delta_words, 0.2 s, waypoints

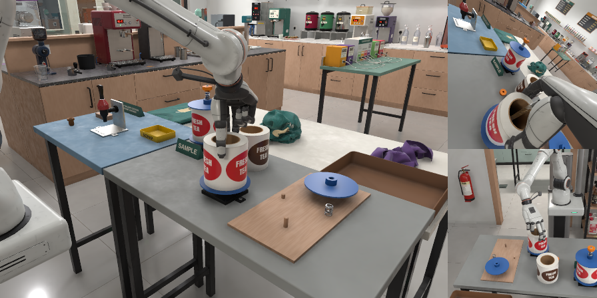R 7 340 878, 0 100 0, 20 0 98, 114, tips 22 1 177, 34 137 179, 9 136 178, -15 61 79, -31 59 72. Camera 507, 0 38 92, 100 0 0

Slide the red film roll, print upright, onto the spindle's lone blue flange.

R up 1 tipaway 0 close 15t501535499i498485502m500483499r500500500l501500501
